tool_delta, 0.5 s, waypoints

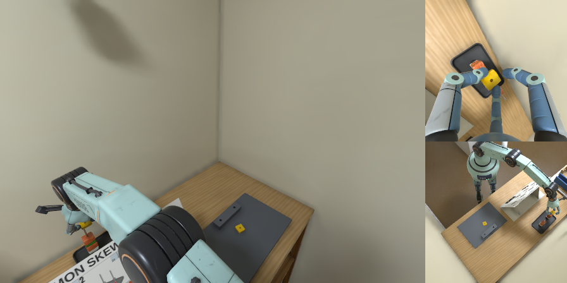R -445 552 470, -37 87 32, 23 -25 94, 33, tips 0 -25 147, 19 11 145, -23 14 147. Base. Camera 738, 0 47 88, 100 0 0

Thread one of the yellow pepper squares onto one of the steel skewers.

R507493501499500501485t500503499i500500500m502496498
